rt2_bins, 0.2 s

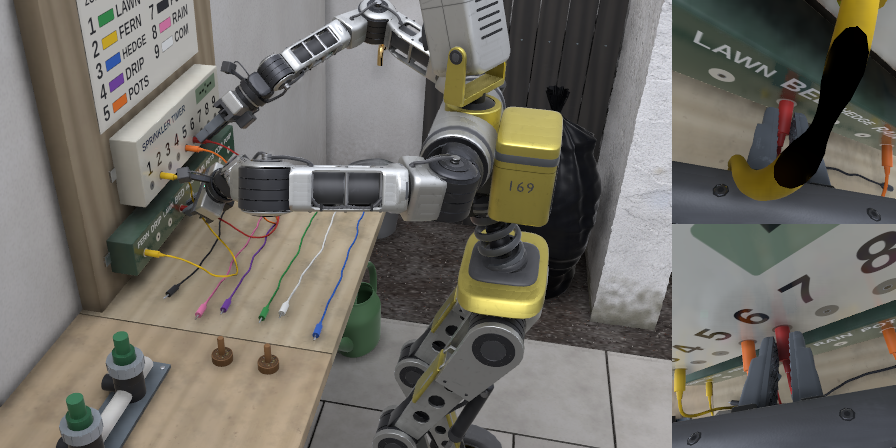R 610 -39 209, 69 34 -64, 5 -90 -43, 11. L 604 69 93, 71 -30 -63, 3 -89 45, 11. Base. Camera -68 1314 909, 23 -82 -53, -96 -27 0

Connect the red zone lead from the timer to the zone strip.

0 128 128 129 128 128 128 254 128 128 128 128 128 128 254 128 128 128
